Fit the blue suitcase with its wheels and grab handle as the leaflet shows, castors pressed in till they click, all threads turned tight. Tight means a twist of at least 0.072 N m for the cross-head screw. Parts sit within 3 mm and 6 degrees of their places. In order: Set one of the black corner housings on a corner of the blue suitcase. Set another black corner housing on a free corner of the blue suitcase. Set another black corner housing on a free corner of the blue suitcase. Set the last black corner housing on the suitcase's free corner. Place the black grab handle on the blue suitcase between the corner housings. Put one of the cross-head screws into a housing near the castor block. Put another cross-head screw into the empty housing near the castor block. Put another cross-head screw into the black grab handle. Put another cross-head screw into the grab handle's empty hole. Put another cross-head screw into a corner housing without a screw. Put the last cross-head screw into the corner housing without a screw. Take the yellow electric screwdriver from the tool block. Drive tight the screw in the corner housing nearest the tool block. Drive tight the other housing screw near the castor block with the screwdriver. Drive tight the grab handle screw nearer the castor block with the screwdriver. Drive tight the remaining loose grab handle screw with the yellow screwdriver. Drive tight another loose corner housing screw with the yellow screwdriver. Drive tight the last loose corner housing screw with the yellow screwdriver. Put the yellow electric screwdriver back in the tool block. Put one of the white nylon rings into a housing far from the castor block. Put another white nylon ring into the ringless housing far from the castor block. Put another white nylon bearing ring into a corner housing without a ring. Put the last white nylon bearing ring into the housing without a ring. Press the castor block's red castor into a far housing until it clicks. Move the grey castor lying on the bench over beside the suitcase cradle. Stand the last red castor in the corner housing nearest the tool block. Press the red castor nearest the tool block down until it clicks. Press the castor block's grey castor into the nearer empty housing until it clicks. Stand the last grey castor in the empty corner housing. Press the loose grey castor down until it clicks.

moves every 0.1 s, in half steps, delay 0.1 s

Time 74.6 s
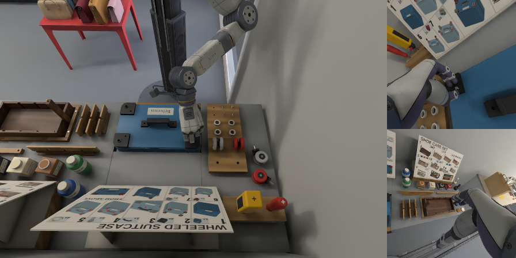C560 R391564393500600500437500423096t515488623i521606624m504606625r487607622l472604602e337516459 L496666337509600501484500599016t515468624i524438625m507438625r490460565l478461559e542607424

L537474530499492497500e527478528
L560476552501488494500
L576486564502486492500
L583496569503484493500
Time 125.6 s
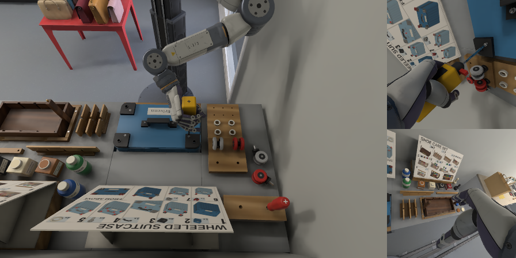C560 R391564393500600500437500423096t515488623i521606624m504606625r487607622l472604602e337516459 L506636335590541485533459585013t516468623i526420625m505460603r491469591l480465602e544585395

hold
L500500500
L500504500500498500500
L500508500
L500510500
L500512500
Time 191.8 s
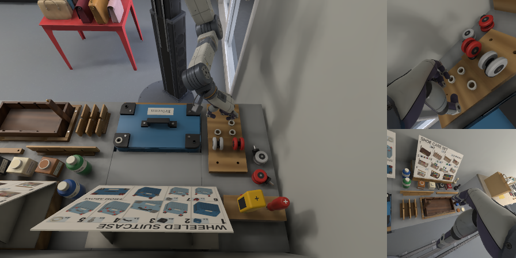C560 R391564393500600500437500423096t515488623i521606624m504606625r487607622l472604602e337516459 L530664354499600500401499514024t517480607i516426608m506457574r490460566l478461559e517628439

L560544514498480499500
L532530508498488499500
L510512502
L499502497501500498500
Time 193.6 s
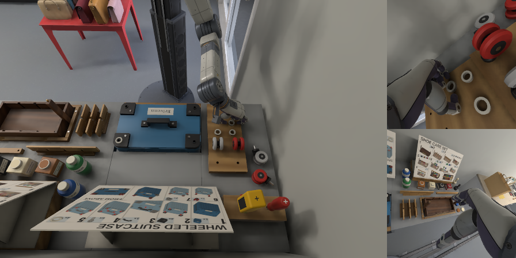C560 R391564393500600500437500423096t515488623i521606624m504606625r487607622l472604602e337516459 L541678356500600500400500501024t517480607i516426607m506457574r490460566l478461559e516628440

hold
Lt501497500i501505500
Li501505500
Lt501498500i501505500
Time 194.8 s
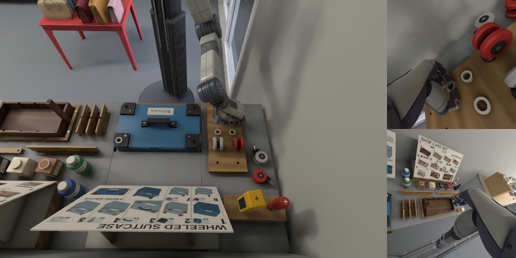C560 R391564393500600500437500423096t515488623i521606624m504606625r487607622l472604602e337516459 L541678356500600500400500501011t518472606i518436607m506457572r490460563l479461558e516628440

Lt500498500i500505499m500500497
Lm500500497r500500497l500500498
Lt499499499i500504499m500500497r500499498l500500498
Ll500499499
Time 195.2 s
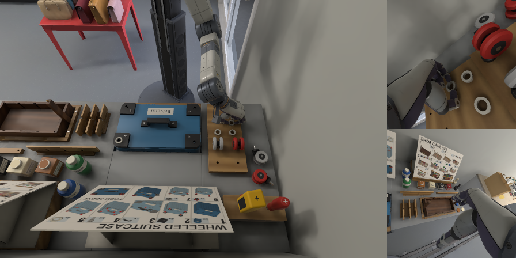C560 R391564393500600500437500423096t515488623i521606624m504606625r487607622l472604602e337516459 L541678356500600500400500501011t518472607i518436608m506456568r490460560l479460555e516628440

Lr500498499
L500498500t500499499
L500484500
L494470499500504500500
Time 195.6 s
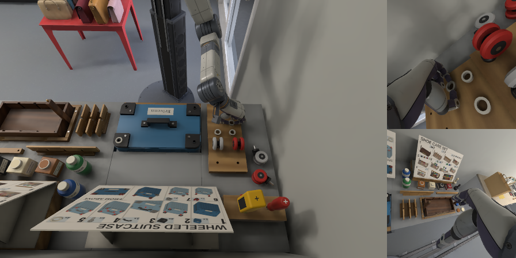C560 R391564393500600500437500423096t515488623i521606624m504606625r487607622l472604602e337516459 L541678356500600500400500501011t517472606i518436608m506456566r490458559l479459554e516628440

L463456505500518500500
L427450510500532500500
L396452516500544500500e507496538
L382462518500550500500t500498499i501505498e508494535
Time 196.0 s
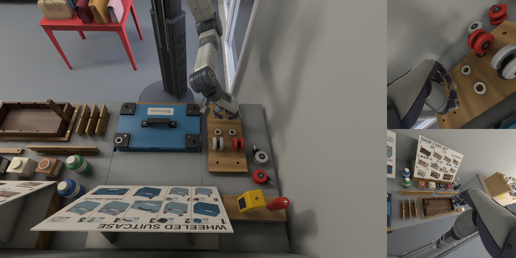C560 R391564393500600500437500423096t515488623i521606624m504606625r487607622l472604602e337516459 L531669357500600500401500517011t518472606i518436608m506456566r490458559l479459554e517628443

L373476518500554500500i501506498m500499499l500500499e504496528
L371488518501552503500t500497499m500499498r500500498e499498522
L371498518501550503500i501507497r499499498l500499498e497500512
L368500518502552501500t499496498m500499498
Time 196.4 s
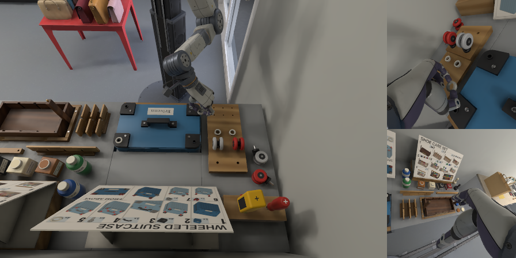C560 R391564393500600500437500423096t515488623i521606624m504606625r487607622l472604602e337516459 L505664361500600500414500551012t518472607i518436608m506456565r490458558l478459553e518627449

L371502518500552500500i501508497r500499498
L368500518499552502500l500500499
L368500518501550503500t500495498m500500499e487508481
L371500518502550501500t500496498i501507497e483510470
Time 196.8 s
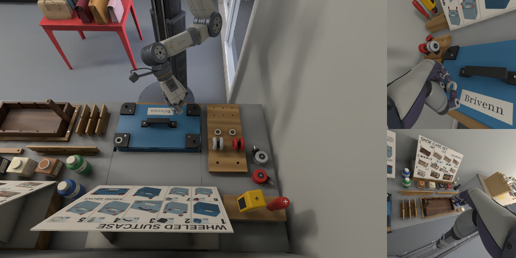C560 R391564393500600500437500423096t515488623i521606624m504606625r487607622l472604602e337516459 L477664365501600500439500579012t517472607i518436608m506455564r490457556l478458551e516628449

L372502516500550500500e478512468
L371502518499552502500i502508496e469514466
L370500519501552503500i501507497e465514462
L373504518501550503500e461512460
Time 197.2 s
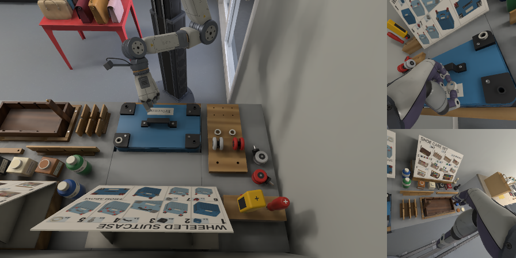C560 R391564393500600500437500423096t515488623i521606624m504606625r487607622l472604602e337516459 L450664369501600500471500596012t518472607i518436608m506455563r490457556l478458551e511630443

L399518513500542500500i501507496
L425530510500536500500
L460526506501522503500
L484512501
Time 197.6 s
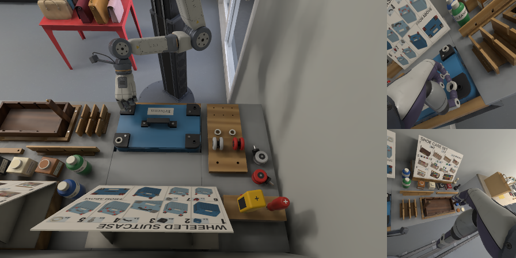C560 R391564393500600500437500423096t515488623i521606624m504606625r487607622l472604602e337516459 L431668372501600500499500600012t518472607i518436608m506455563r490457556l478458551e504632436

Li501507497
L502500501500500500500t499499499i501505498
Li501504498m500501502r500500501l501500501
Lm500501503r500501502l501501502
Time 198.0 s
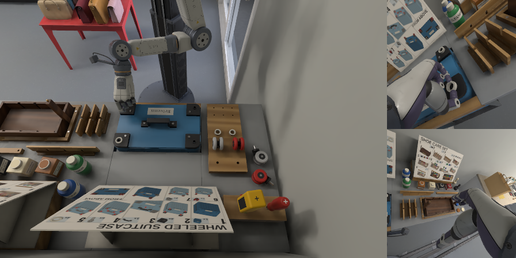C560 R391564393500600500437500423096t515488623i521606624m504606625r487607622l472604602e337516459 L430669372500600500501500600012t518472607i518436608m506455563r490457556l478458551e504632435

Lr500501503
L497504501m500500502
L495510502499500497500
L495512502497500497500
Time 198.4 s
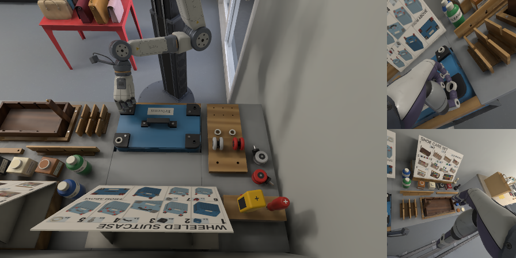C560 R391564393500600500437500423096t515488623i521606624m504606625r487607622l472604602e337516459 L430669372500600500501500600012t517472607i518436608m506456566r490458559l479459553e504632436

L498512499
L503512499
L503510499
hold
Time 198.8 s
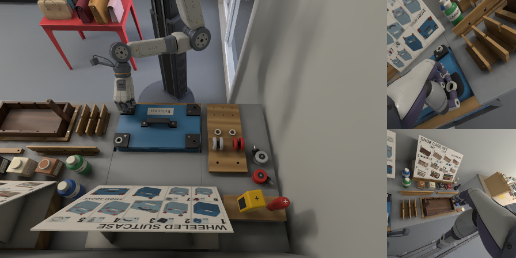C560 R391564393500600500437500423096t515488623i521606624m504606625r487607622l472604602e337516459 L430672372502600499501501600012t517472607i518436608m506456566r490458559l479459553e503633436

L500502500
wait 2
Lt500500499i500502499
Lt500499500i500501500
Lt500502500i500498500
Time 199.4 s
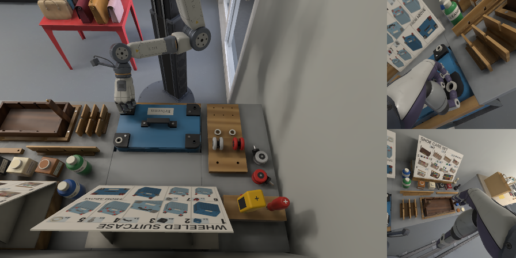C560 R391564393500600500437500423096t515488623i521606624m504606625r487607622l472604602e337516459 L430672372502600499501501600012t517472607i518436608m506456566r490458559l479459553e503633436

Lt500504500i500496500
Lt499509499i499491499m500500502r500500502l500500502
Lt499507500m500501505r500500503
Lt499503500m500500506r499499503
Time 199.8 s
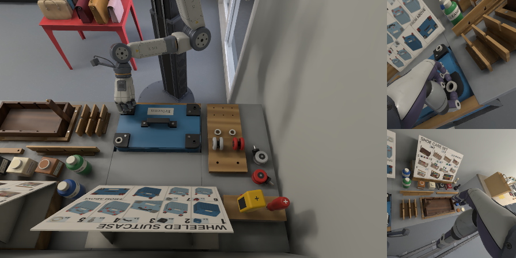C560 R391564393500600500437500423096t515488623i521606624m504606625r487607622l472604602e337516459 L430672372502600499501501600018t517477607i517431608m506456567r490458559l479459553e503633436

Li500499500m500500505r500500502l500500502
Lm500500503r500500502
Lr500500502
Lm500500501l500500502
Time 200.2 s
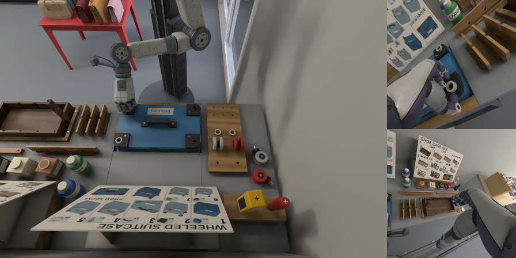C560 R391564393500600500437500423096t515488623i521606624m504606625r487607622l472604602e337516459 L430672372502600499501501600023t516480607i517427608m506456573r490458563l478460556e503633436

Lr500500502
Lr500501501
L500498500t500501500i499499500r500501501
L500488500r500501501l500501501
L505476498500498500500r500501501
L531464490500488500500
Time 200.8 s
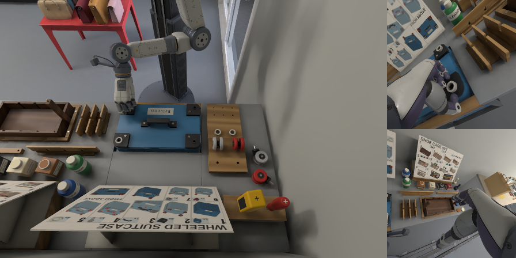C560 R391564393500600500437500423096t515488623i521606624m504606625r487607622l472604602e337516459 L430672372502600499501501600024t516480607i516426608m506456574r490459565l478460558e503633436

L566460482500478500500l501500501
L593466475502470501500l501500501e541488508
L608474471502466501500e547484508
L612486468500466500500
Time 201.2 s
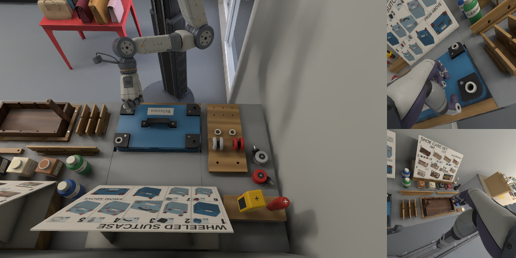C560 R391564393500600500437500423096t515488623i521606624m504606625r487607622l472604602e337516459 L442664369502600500487501599025t516481607i516426608m506456574r490459566l479460559e508631437

L614496467500466500500
L614500467500466500500
L616500468500466500500e537482515
L616500468499466497500e535482510
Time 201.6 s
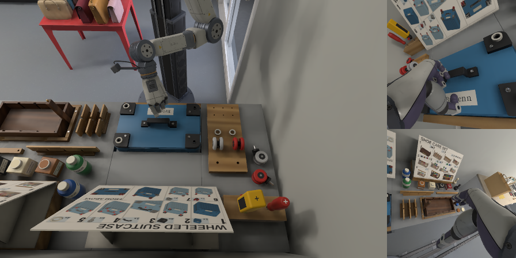C560 R391564393500600500437500423096t515488623i521606624m504606625r487607622l472604602e337516459 L465662362501600500464500593025t516481606i516426608m506456574r490459566l479461560e517628441

L617500466499466497500e530484507
L616502468500466500500e523488506
L616500468500466500500e520490505
L616500468500466500500e516490499
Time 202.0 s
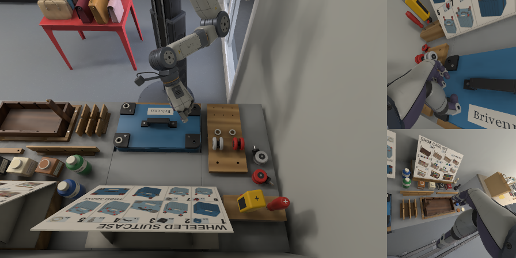C560 R391564393500600500437500423096t515488623i521606624m504606625r487607622l472604602e337516459 L486662356501600500445500583025t516481606i516426608m506456574r490459566l479461560e523624443

L614502469500466500500e512492492
L612516468498464499500e508496488
L604528471498464499500
L586540476498470499500
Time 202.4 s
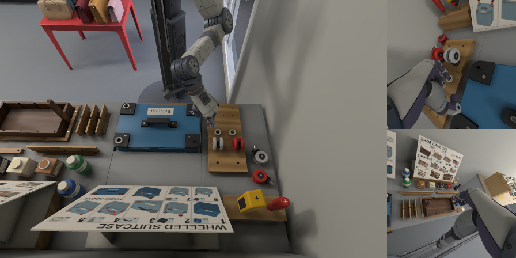C560 R391564393500600500437500423096t515488623i521606624m504606625r487607622l472604602e337516459 L513664349500600501424499565025t516481606i516426608m506456574r490459566l479461560e526623442

L558544485500478500500
L528530491501486498500
hold
L500500500
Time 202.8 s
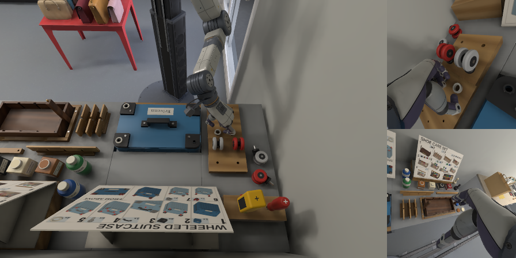C560 R391564393500600500437500423096t515488623i521606624m504606625r487607622l472604602e337516459 L526671345499600501414499551025t516481606i516426608m506456574r490459566l479461560e524624439

hold
hold
L498516499497502501500
L498528499
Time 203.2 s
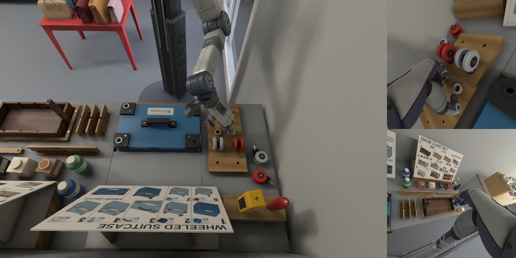C560 R391564393500600500437500423096t515488623i521606624m504606625r487607622l472604602e337516459 L526671345500600501414500551025t516481606i516426608m506456574r490459566l479461560e524624439

L499530502
L500522500
L498518499
L498514499
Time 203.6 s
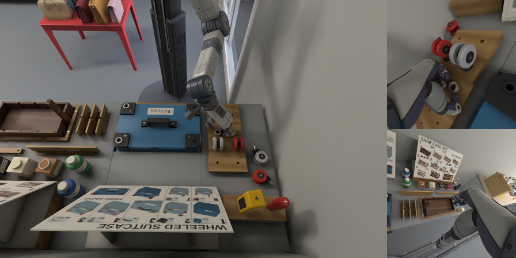C560 R391564393500600500437500423096t515488623i521606624m504606625r487607622l472604602e337516459 L526676345500600500414500551025t516481606i516426608m506456574r490459566l479461560e523625440

hold
hold
Lt501496500i501505501
hold
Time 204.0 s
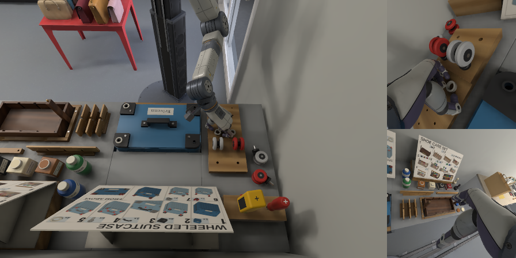C560 R391564393500600500437500423096t515488623i521606624m504606625r487607622l472604602e337516459 L526678345500600499414500551025t516481606i516426607m506456574r490459566l479461560e522625440

hold
Lt500497500i500505500
Lt500497500i500505500
Li500505500
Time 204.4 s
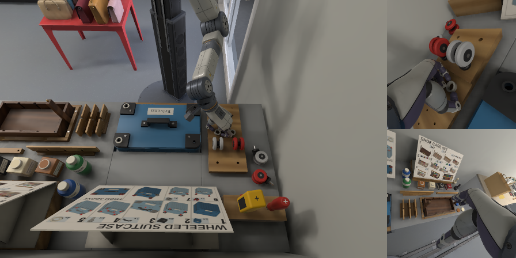C560 R391564393500600500437500423096t515488623i521606624m504606625r487607622l472604602e337516459 L526678345500600499414500551017t517476607i517432607m506456574r490459566l479461560e522625440

Lt500497500i500505501
Lt500497500i500505501
Lt500497500
Lt500500499i500501499
